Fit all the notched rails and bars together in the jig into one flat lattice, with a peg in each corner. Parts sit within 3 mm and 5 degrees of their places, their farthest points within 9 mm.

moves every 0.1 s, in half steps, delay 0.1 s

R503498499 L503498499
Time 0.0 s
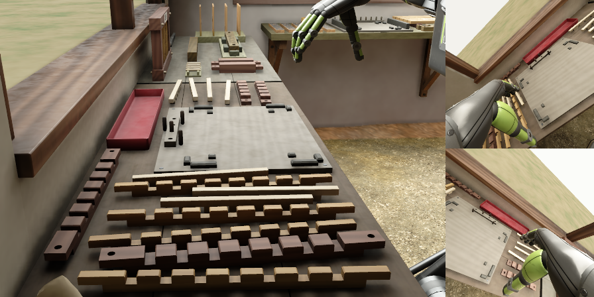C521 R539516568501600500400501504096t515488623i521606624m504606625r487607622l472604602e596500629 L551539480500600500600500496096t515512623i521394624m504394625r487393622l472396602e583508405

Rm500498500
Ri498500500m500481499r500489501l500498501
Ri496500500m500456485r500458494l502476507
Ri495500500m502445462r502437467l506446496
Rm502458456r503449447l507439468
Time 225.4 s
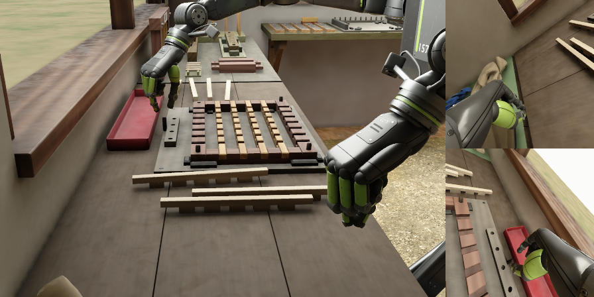C521 R464577526501600500426501433012t515528624i515568626m506543574r490540566l479539560e542512584 L540572381501600501598498521000t514462623i519451625m506456568r490459560l479460555e634518355

hold
hold
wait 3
R503496499
hold
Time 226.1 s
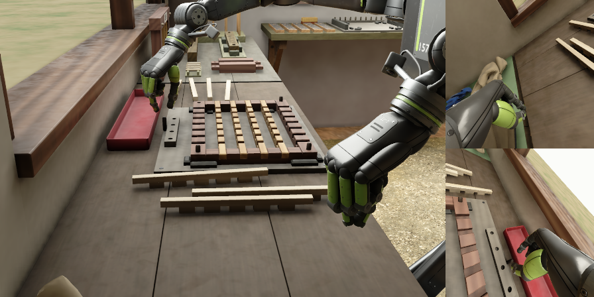C521 R464577526501600500426501433012t515528624i515568626m506543574r490540566l479539560e542512584 L540572381501600501598499521000t514462623i519451625m506456568r490459560l479460555e634518355

hold
R502508501
R503518502501500498500
R502524504
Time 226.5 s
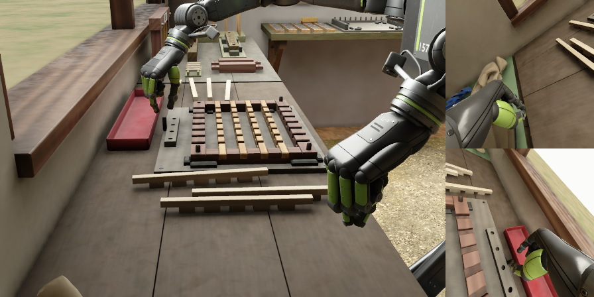C521 R464579525501600500426501433012t515528624i515568626m506543574r490540566l479539560e542512584 L540572381501600501598499521000t514462623i519451625m506456568r490459560l479460555e634518355

R501524503500502500500
R502524501
R503518502
R502508501
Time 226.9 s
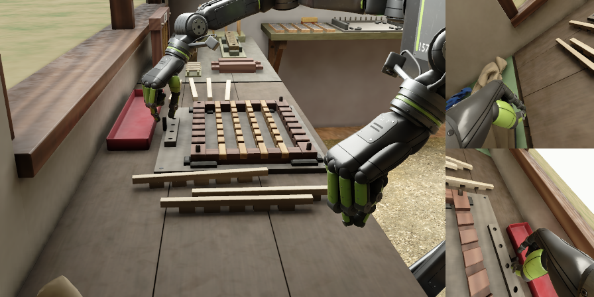C521 R465584526502600500425501434012t515528624i515568626m506543574r490540566l479539560e541515584 L540572381501600501598499521000t514462623i519451625m506456568r490459560l479460555e634518355

hold
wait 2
Rt500505500i500495500
hold
Rt500505500i501494500
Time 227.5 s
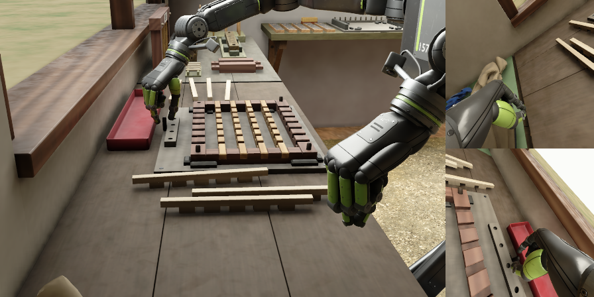C521 R464585526502600500425501434011t515529624i515567626m506543574r490540566l479539560e541515583 L540572381501600501598499521000t514462623i519451625m506456568r490459560l479460555e634518355

hold
Rt500504499i501495499r500500499l500500499
Rt500502500i500498500r500501500l500501500
Rt500503499i500496499
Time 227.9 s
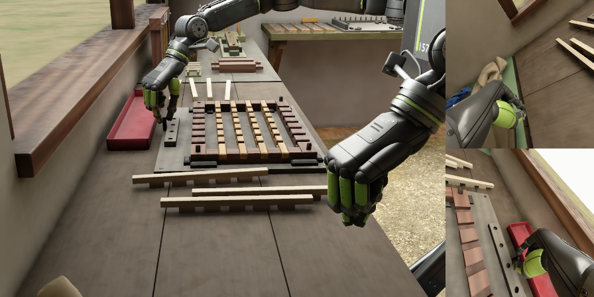C521 R464585526502600500425501434003t515534624i516560626m506543574r490540566l479539560e541515583 L540572381501600501598499521000t514462623i519451625m506456568r490459560l479460555e634518355

Rt501507498i501493498m500500498r500501498l500500498 Lt501496499
Rt501511497i502489496m500500497r500500497l501500497
Rm500500497
Ri501490497m500500497r500500497l501501497
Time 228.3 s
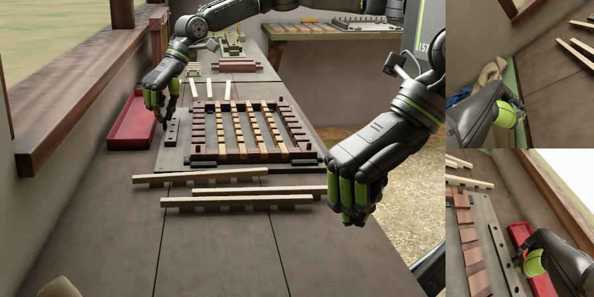C521 R464585526502600500425501434000t515537624i517557625m506543572r490541564l479539558e541515583 L540572381501600501598499521000t514461623i519451625m506456568r490459560l479460555e634518355

Rt499495502i498505502m500500503r500500502l500500502
R502492501m500500502r500500502l500499503
R502480501i499504501l500499503
R505462510m500501502r500500502 Lt501497499
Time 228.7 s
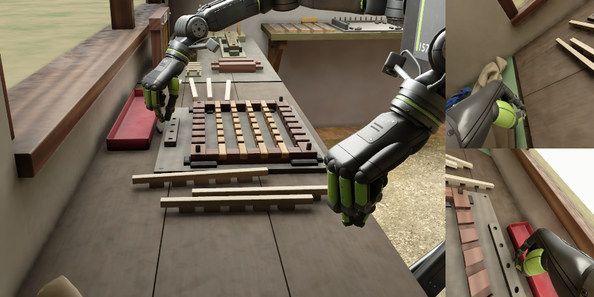C521 R464584526502600500425501434000t515538624i516556625m506543573r490540564l479539558e541515584 L540572381501600501598499521000t514461623i519451625m506456568r490459560l479460555e634518355

R512446522t500499500l500500501e514472518
R511458521
hold
R502498501
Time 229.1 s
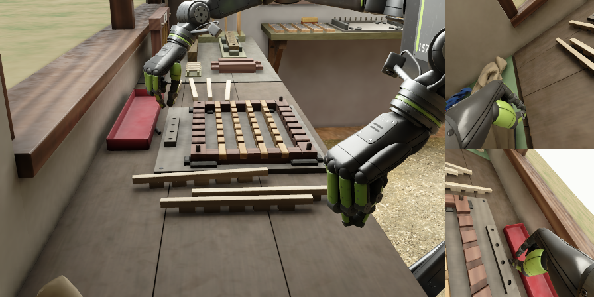C521 R466576529501600500425501434000t515536625i516557625m506544574r490540566l479539560e544511587 L540572381501600501598499521000t514461623i519451625m506456568r490459560l479460555e634518355

Rt501498500i500502500
R502498501500498500500t500486500i499514500
R501498503501494503500t500480500i499520500
R501500503502488504500
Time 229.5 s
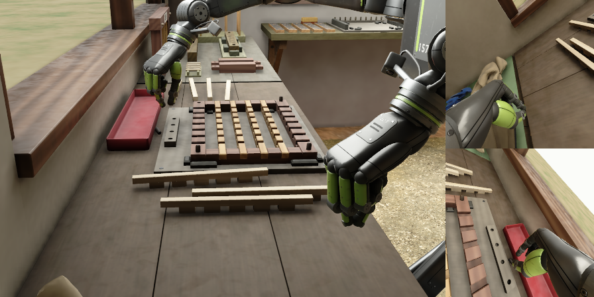C521 R466576529502600500425501433005t515533625i516561625m506544575r490540566l479539560e544511587 L540572381501600501598499521000t514461623i519451625m506456568r490459560l479460555e634518355

R501502503504482505500
R498504503504480505500i500502500
R498504503504480505500
R499502502504480505500
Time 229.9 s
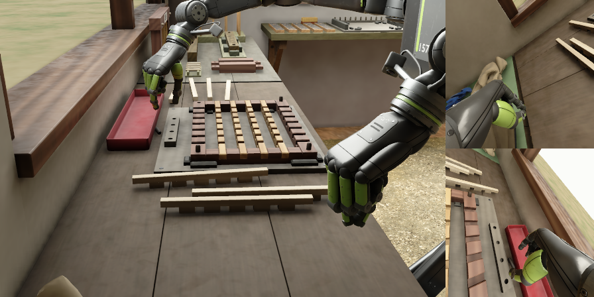C521 R465577529498600503434501425029t515516625i515577625m506544575r490540566l479539560e543513586 L540572381501600501598499521000t514461623i519451625m506456568r490459560l479460555e634518355

R499502502504478505500
R499504502504478505500
R499502502501480506500 Li500499500
R500502504501480506500
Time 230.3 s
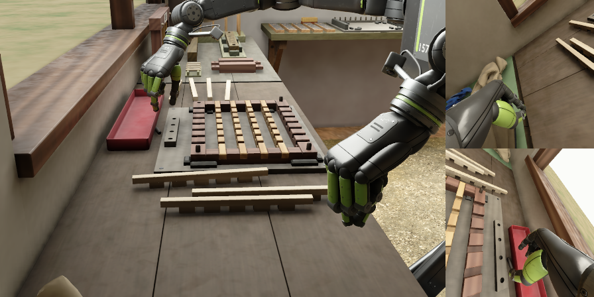C521 R464578530494600505446501416030t515516625i515577625m506544575r490540566l479539560e542516585 L540572381501600501598499521000t514461623i519451625m506456568r490459560l479460555e634518355

R500502504503480507500
R499504502503480507500
R498504503504480505500
R500504504502480504500
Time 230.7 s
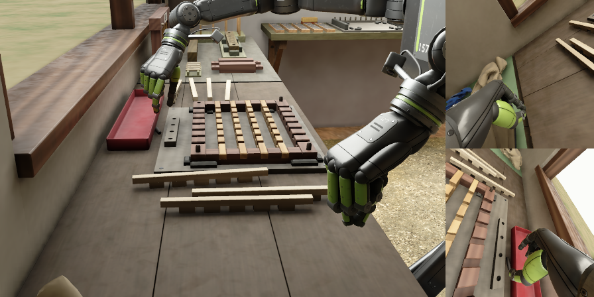C521 R463579530489599505460500409030t515516625i515577625m506544575r490540566l479539560e542518585 L540572381501600501598499521000t514462623i519451625m506456568r490459560l479460555e634518355

R500502504501480506500
R498502503500480507500
R501504503501480506500e492502490
R500502504501480506500
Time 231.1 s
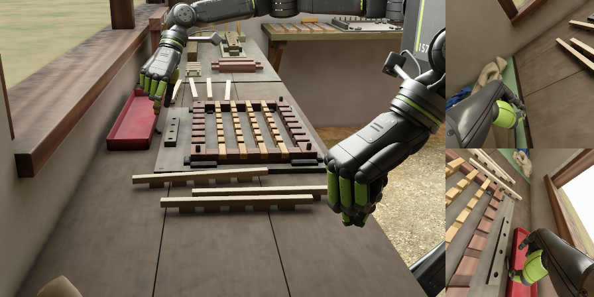C521 R463580531484599505474500403030t515516625i515577625m506544575r490540566l479539560e541521583 L540572381501600501598499521000t514462623i519451625m506456568r490459560l479460555e634518355

R498500503500480507500
R500504504500480507500
R500504504501480506500
R500504504501480506500
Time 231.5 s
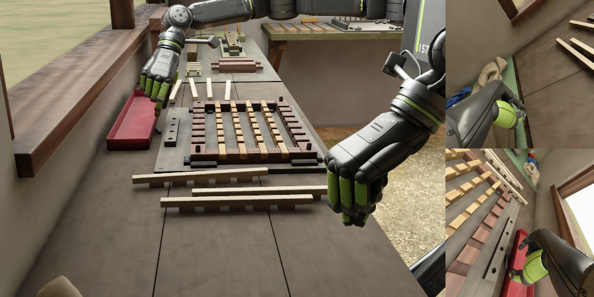C521 R462581531479598502489500401030t515516625i515577625m506544575r490540566l479539560e540522582 L540572381501600501598499521000t514462623i519451625m506456568r490459560l479460555e634519355

R499502502500480507500
R498504503500480507500
R500504504499480506500 Li500498500
R500502504500482504500
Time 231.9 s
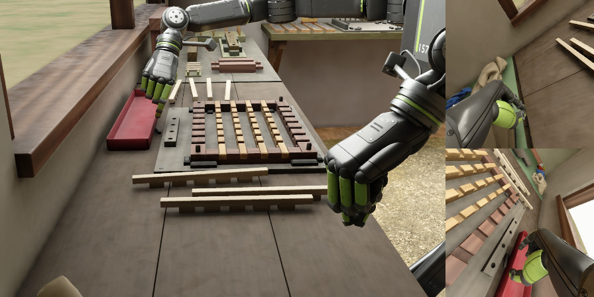C521 R461582532474597499504500400030t515516625i515577625m506544575r490540566l479539560e539524580 L540572381501600501598499521000t514462623i519451625m506456568r490459560l479460555e634519355

R501500503501488503500
R502500501501494503500
hold
hold
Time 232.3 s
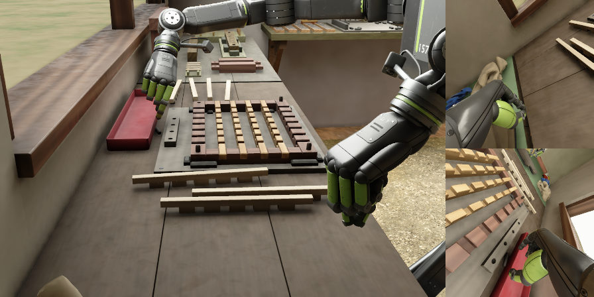C521 R461583532472596496514500401030t515516625i515577625m506544575r490540566l479539560e538526578 L540572381501600501598499521000t514462623i519451625m506456568r490459560l479460555e634519355

hold
hold
R502508501
R500518500500498500500
R501528498
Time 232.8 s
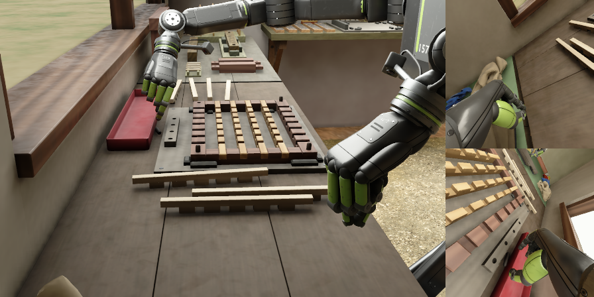C521 R461584532472596496514500401030t515516625i515577625m506544575r490540566l479539560e538526578 L540572381501600501598499521000t514462623i519451625m506456568r490459560l479460555e634519355

R502530497
R501530498
R500522500 Li500498500
R502518501 Lt501497499
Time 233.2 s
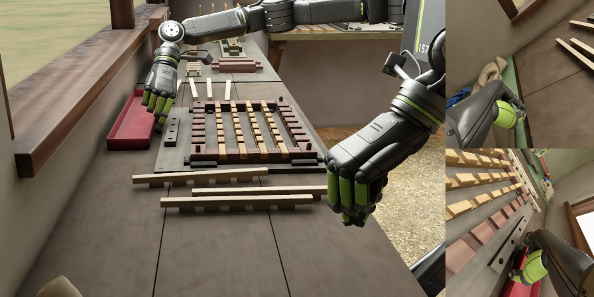C521 R460591531472596496515500401030t515516625i515577625m506544575r490540566l479539560e538530576 L540572381501600501598499521000t514462623i519451625m506456568r490459560l479460555e634519355

R502514501
hold
hold
R502500501
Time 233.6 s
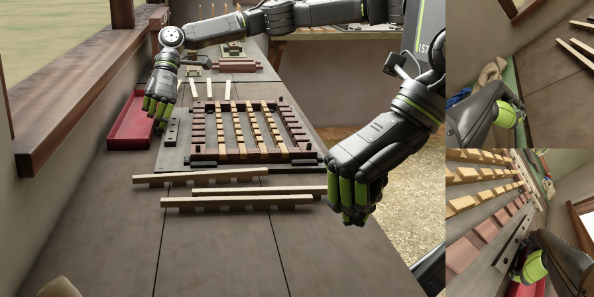C521 R460593531472596496514500401030t515516625i515577625m506544575r490540566l479539560e538531575 L540572381501600501598499521000t514462623i519451625m506456568r490459560l479460555e634519355

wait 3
Rt500506500i500495500
hold
Rt500506500 Lt500497499
Rt500505500i500495500
Rt500505500i500495500 Li500497500
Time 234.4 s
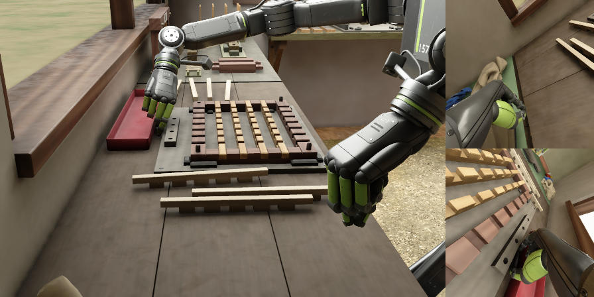C521 R460593531472596496514500401023t514520625i515574625m506544575r490540566l479539560e538531575 L540572381501600501598499521000t514462623i519451625m506456568r490459560l479460555e634519355

Rt500505500i500495500 Li500497500
Rt501505500i500494500 Li500498500
Rt501503499i501496499 Li500498500
Rt501507498i501492498m500500497r500500498l500501498 Li500498500
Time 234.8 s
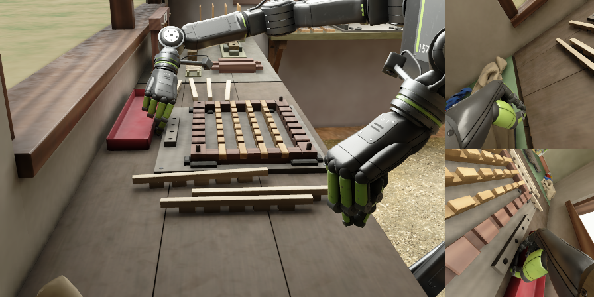C521 R460593531472596496514500401018t514524625i515571626m506544574r490540566l479539560e537531575 L540572381501600501598499521000t514462623i519451625m506456568r490459560l479460555e634519355

Rt501507498r500500497l501500497
Rt500507499i501492499m500500497l501500497 Li500498500
Rt500505499m500500497r500500497l501500497
Ri501495499m500500497r500500497
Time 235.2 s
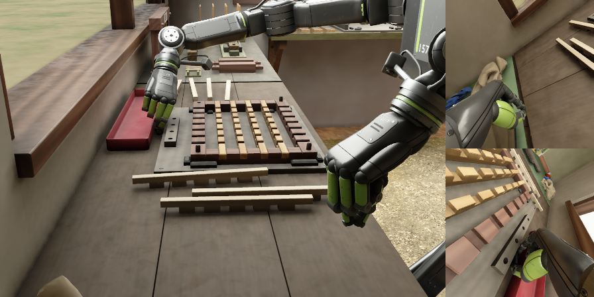C521 R460593531472596496514500401013t515528624i515567625m506544572r490540564l479539557e537532575 L540572381501600501598499521000t514462623i519451625m506456568r490459560l479460555e634519355

Rt500506499i501494499m500500497r500500497l500500498
Rm500500497r500500497l500500498
Rm500500497l500501498
R501496503i501494499m500500497r500501498
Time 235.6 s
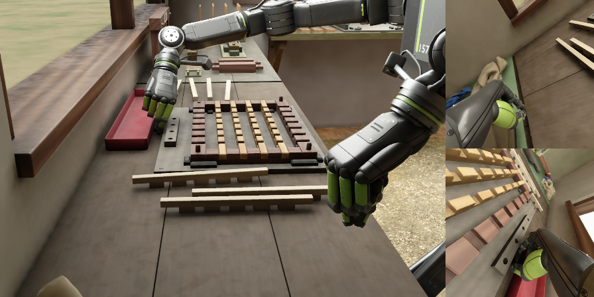C521 R460593531472596496514500401009t516531623i516565625m507544568r490540560l479539554e537531575 L540572381501600501598499521000t514462623i519451625m506456568r490459560l479460555e634519355

R503490502t500504499l500501499
R503484502l500501499
R503480502t500502500i500498500r499501499e501484503 Lt501497499
R504476500t499499501m500500501r499501500l500500501
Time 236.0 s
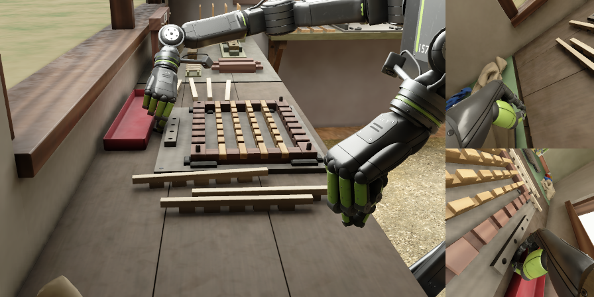C521 R460592531472596496514500401003t516534623i516560624m507544565r490541559l479541553e538531576 L540572381501600501598499521000t514462623i519451625m506456568r490459560l479460555e634519355

R503474499t499499501m500500502r500500501
R502474501t499500501i499499501m500499509r500499508l500498507
R502468501t500503501i500498501
R504464500i500497501
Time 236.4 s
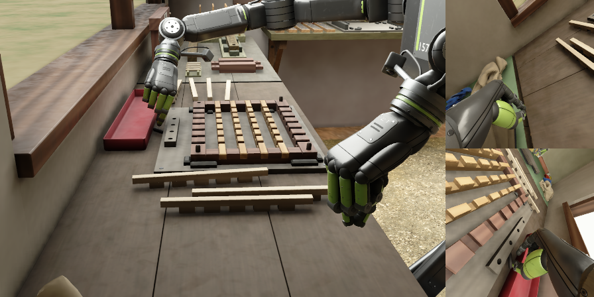C521 R461587531472596496514500401004t515534624i516561625m507544568r490541561l478540555e538528577 L540572381501600501598499521000t514462623i519451625m506456568r490459560l479460555e634518355

R504474500t500504500i501494500
Rt500505500i501494500
Rt500505500i501493500
R502498501t500503500i500496500
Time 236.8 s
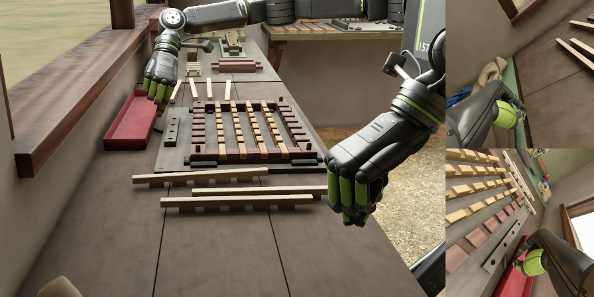C521 R461582531472596496514500401000t515538624i516556626m507543574r490541566l478539560e538525578 L540572381501600501598499521000t514462623i519451625m506456568r490459560l479460555e634518355

R502498508500502500500t500491500i499509499
R500498519500508500500
R499498535500514500500
R500500549499520497500
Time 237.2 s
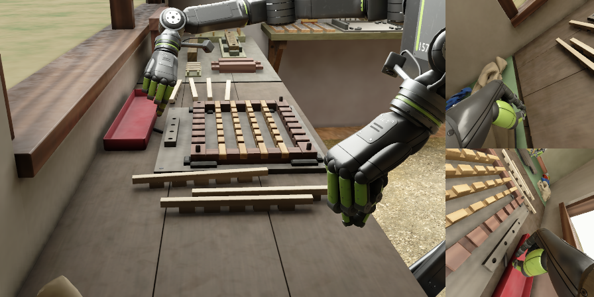C521 R461582533472596497512500401002t515534625i516559625m507543574r490541566l478539560e539525579 L540572381501600501598499521000t514462623i519451625m506456568r490459560l479460555e634518355

R499500558499522497500
R498500563499524497500
R498500563499524497500
R497502562499524497500
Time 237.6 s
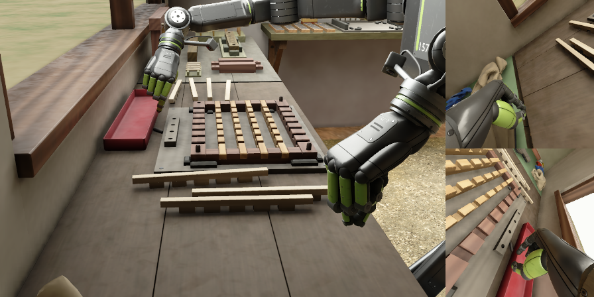C521 R460583545473596501496500400007t515531625i516563625m507543574r490541566l478539560e542525585 L540572381501600501598499521000t514462623i519451625m506456568r490459560l479460555e634518355

R499514547501518498500e510500514
R499532528501510498500e500504500
R495534511e497514489
R491524504e493516481
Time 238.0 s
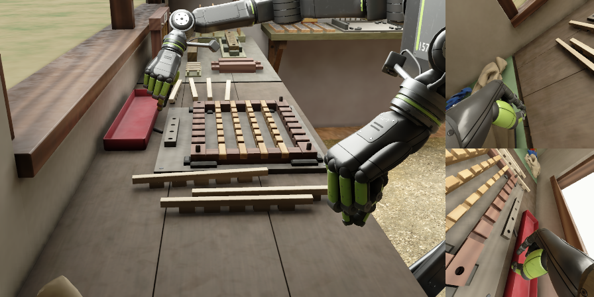C521 R459586555475597505483500401007t515531625i516563625m507543574r490541566l478539560e544526588 L540572381501600501598499521000t514462623i519451625m506456568r490459560l479460555e634518355

R487512501
R486504500
R488494497
R492488497i499501501
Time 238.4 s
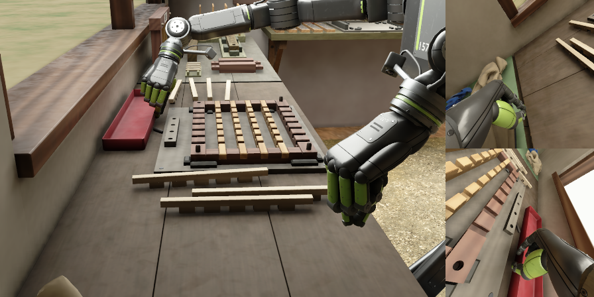C521 R457590555476597505483501401007t515531625i516562625m507543574r490541566l478539560e542529584 L540572381501600501598499521000t514462623i519451625m506456568r490459560l479460555e634518355

R501480494500504500500
R508472486499510502500
R512470484499514502500
R512472481500516500500
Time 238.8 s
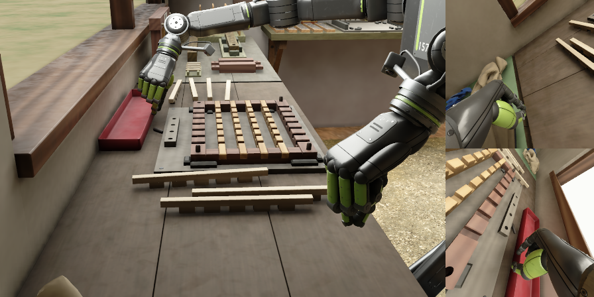C521 R456587554475597506480500402008t515531625i515563626m507543574r490541566l478539560e542527585 L540572381501600501598499521000t514462623i519451625m506456568r490459560l479460555e634518355

R508478476501520498500
R505486470499520497500
R503492464498522496500
R502496463498522496500
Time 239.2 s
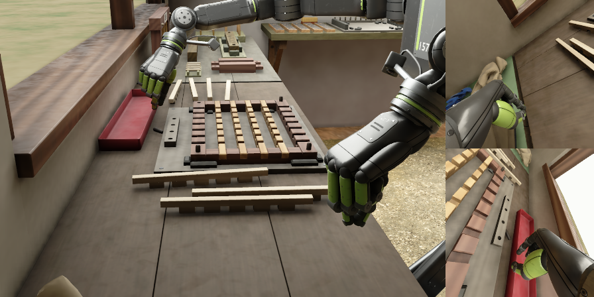C521 R458583549477597509466501406008t515531625i515563626m507543574r490541566l478539560e545523589 L540572381501600501598499521000t514462623i519451625m506456568r490459560l479460555e634518355

R502496463498522496500e491480492
R503496462498522496500
R503496462498524496500
R500496462496522495500
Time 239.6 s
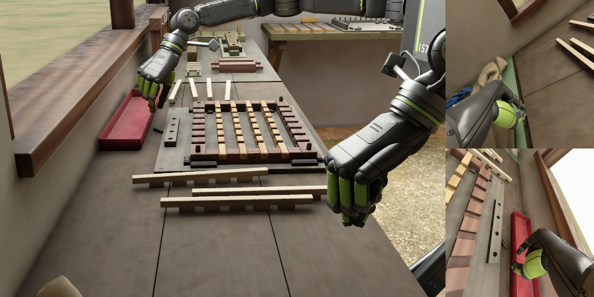C521 R458582541482598511451501413008t515531625i515563626m507543574r490541566l478539560e544519587 L540572381501600501598499521000t514462623i519451625m506456568r490459560l479460555e634519355

R500498469496520495500
R501498475498514496500
R502498485498508499500
hold
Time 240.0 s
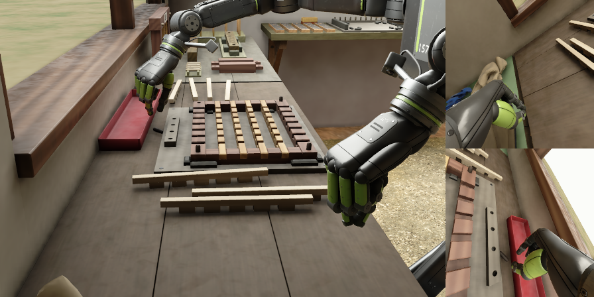C521 R458582534487599511439501421008t515531625i515563626m507543574r490541566l478539560e542517584 L540572381501600501598499521000t514462623i519451625m506456568r490459560l479460555e634519355

hold
hold
hold
R503504502502498501500
R503512502504496505500
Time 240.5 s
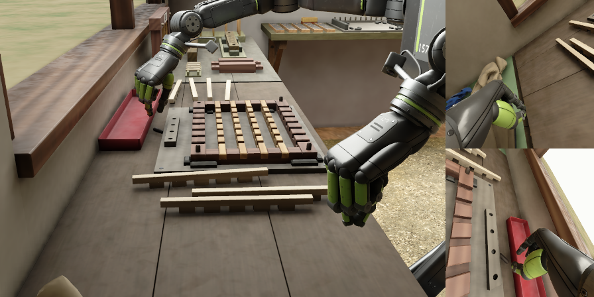C521 R458582533487599511438500421008t515531625i515563626m507543574r490541566l478539560e541517584 L540572381501600501598499521000t514462623i519451625m506456568r490459560l479460555e634519355

R504520500506494506500
R504524500506492506500
R503526502506492506500
R503526502503494507500
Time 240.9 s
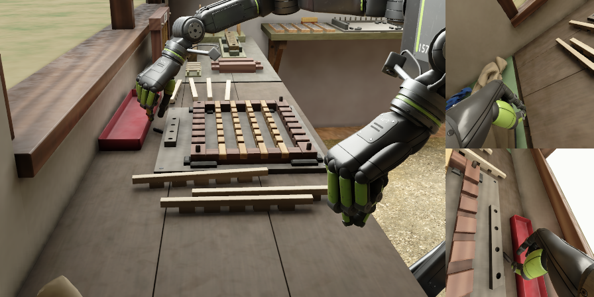C521 R458586533483598514442501419008t515531625i515563626m507543574r490541566l478539560e542518584 L540572381501600501598499521000t514462623i519451625m506456568r490459560l479460555e634519355

R502524501502496504500
R502520501
R500514500
R502512501
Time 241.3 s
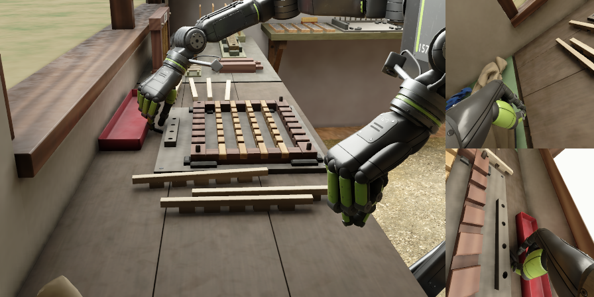C521 R458592533480597515444501417008t515531625i515563626m507543574r490541566l478539560e541521584 L540572381501600501598499521000t514462623i519451625m506456568r490459560l479460555e634519355

R502506501 Li500499500
Li499499500
hold
Ri500500499 Lt501496499
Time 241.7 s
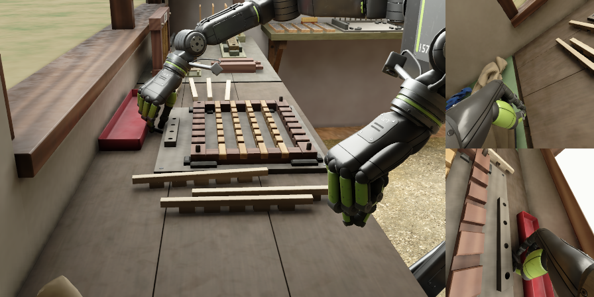C521 R458593533480597515444501417007t515531625i515563626m507543574r490541566l478539560e541522584 L540572381501600501598499521000t514462623i518451625m506456568r490459560l479460555e634519355

Rt500505500i501495500
Rt500505499i501494499r500500499
Rt501509497i502490497m500500497r500500497l501500497
Rt501509498i502489497 Lt501497499i500498500
Rt500505499i501494499m500500497r500500497 Li500498500
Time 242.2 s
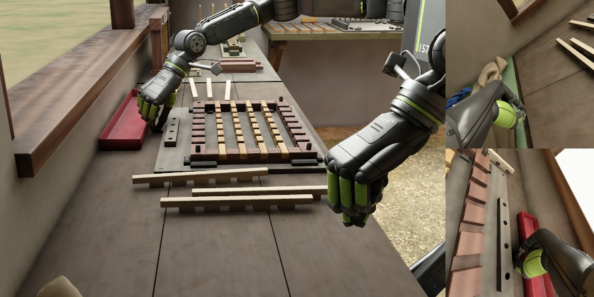C521 R458593533480597515444501417000t516537623i516557624m507543573r490541564l479539558e541522584 L540572381501600501598499521000t514462623i518451625m506456568r490459560l479460555e634519355

Rm500500497r500500497l501501497
Rm500500497 Li500498500
Rm500500497r500500497 Li500498500
Rm500500497r500501498l500501498 Li500498500
Rm500500497r500501498 Li500498500
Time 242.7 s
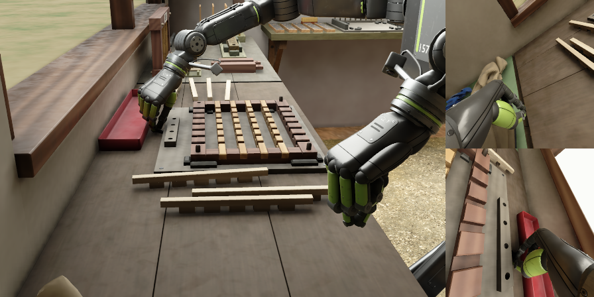C521 R458593533480597515444501417000t516537624i516556625m507543568r490541560l479540554e541522584 L540572381501600501598499521000t514462623i518451625m506456568r490459560l479460555e634519355

Rt500503499i500496498m500501498r500501498 Li500498500
Ri500497499 Li500498500
Rt500502499 Li500498500
R501496503t500504499i501495499 Li500498500
R501492503i501495498 Li500498500
R500486500t500505499i501494498 Li500498500
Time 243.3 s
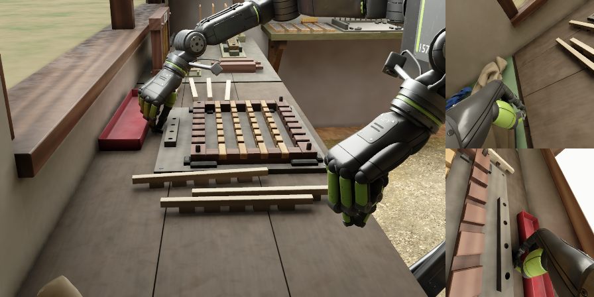C521 R458593533480597515444501417000t515537623i516556625m507544566r490542558l479541553e541522584 L540572381501600501598499521000t514462623i518451625m506456568r490459560l479460555e634519355

R502482501e500486500 Li500498500
R503480502i500498500 Li500498500
R504476500t499496502i499505502m499499509r500499508l501498507
R504474500
